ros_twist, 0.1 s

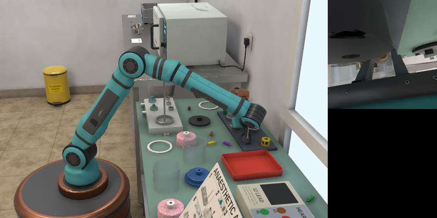R 841 20 30, -20 75 -63, -97 -26 0, 36. Base. Camera 685 -1605 849, -11 90 -41, 99 11 -1

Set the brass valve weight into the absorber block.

twist: {linear: {x: 0.004, y: 0.005, z: -0.003}, angular: {x: 0.00, y: 0.00, z: 0.00}}
gripper: {position: 0.015}
cmd_vel: {linear: {x: 0.000, y: 0.000}, angular: {z: 0.00}}
